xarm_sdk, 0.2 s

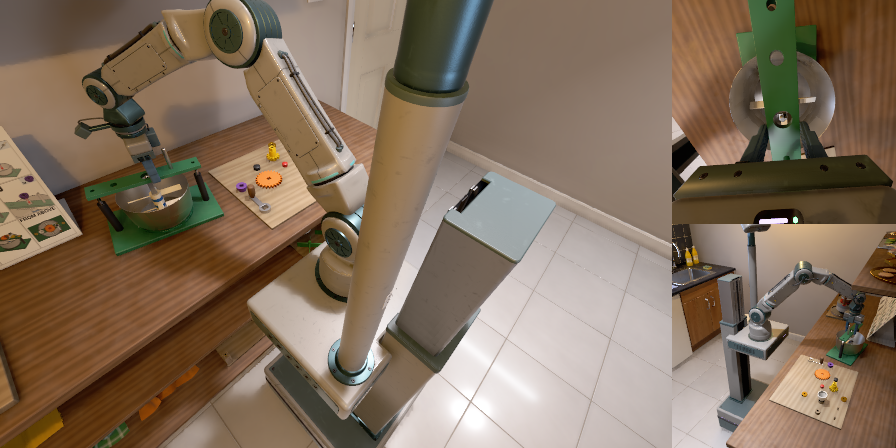R 599 188 160, 1 -1 -100, 98 -22 1, 44. Base. Camera -166 336 678, 43 -52 -74, -72 -69 6
arm.set_servo_cartesian([598.8, 188.2, 160.4, 179.3, 0.5, 77.2])
arm.set_gripper_position(339)
base.move(0.0, 0.0, 0.0)

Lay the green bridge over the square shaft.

arm.set_servo_cartesian([598.6, 187.4, 152.2, 179.3, 0.5, 77.0])
arm.set_gripper_position(259)
base.move(0.2, 0.0, 0.0)
